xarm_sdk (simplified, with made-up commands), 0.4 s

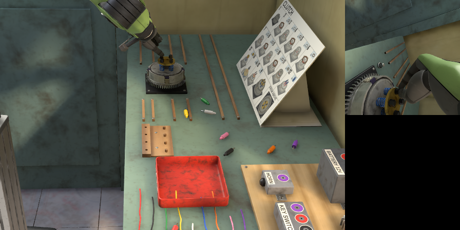R 384 -493 111, 26 -55 -80, 93 37 4, 0, tips 12 42 122, 16 55 124, 7 45 65, -10 42 58. Base. Camera -1140 -619 814, 85 4 -53, 7 -100 3
arm.set_servo_cartesian([384.5, -493.5, 110.6, 176.8, 36.9, 109.8])
arm.set_gripper_position(0)
arm.move_thumb(11.6, 41.7, 122.4)
arm.move_index(16.4, 54.6, 124.1)
arm.move_middle(6.5, 44.5, 65.3)
arm.move_ring(-9.9, 42.1, 58.3)
base.move(0.0, 0.0, 0.0)

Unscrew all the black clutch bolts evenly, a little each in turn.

arm.set_servo_cartesian([383.5, -498.8, 120.3, 177.0, 27.2, 77.6])
arm.move_thumb(12.6, 37.7, 122.4)
arm.move_index(16.4, 57.6, 124.1)
arm.move_middle(6.5, 44.6, 66.3)
arm.move_ring(-9.9, 42.1, 59.3)
